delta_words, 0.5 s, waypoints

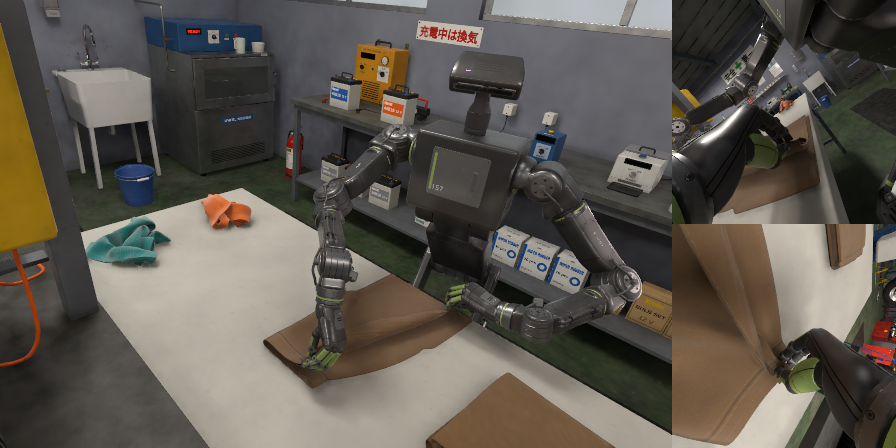R -2 706 674, -58 81 -8, 65 40 -65, 0, tips 19 44 122, 22 60 126, 4 57 125, -13 52 122, -28 54 109. L 376 704 892, -48 75 46, 54 66 -52, 0, tips 15 -48 121, 22 -59 126, 5 -58 125, -12 -53 121, -28 -54 109. Base. Camera 1549, 4 47 88, 100 -8 0

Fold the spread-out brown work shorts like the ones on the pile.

R left 3 away 13 ccw 2t503536477i497472487m500490494r500500500l500500500 L left 10 away 26 ccw 2t506468479i497526488m500513493r500501500l500500500 B512531481
